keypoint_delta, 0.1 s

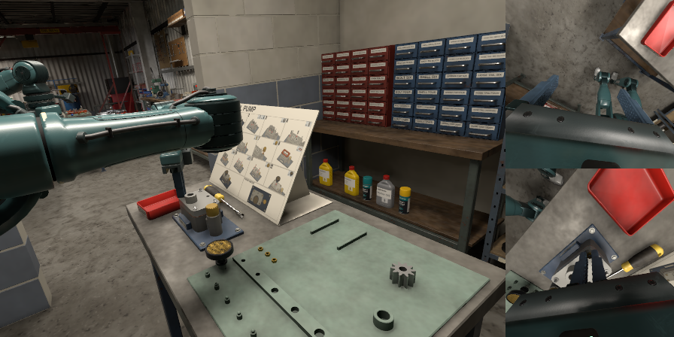R -224 296 724, 0 100 0, -9 0 100, 9. L -586 162 815, 0 100 0, 82 0 -58, 110. Base. Camera 376, -3 33 94, 99 10 0

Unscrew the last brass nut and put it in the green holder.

R499499499511500514493500489 L500500500
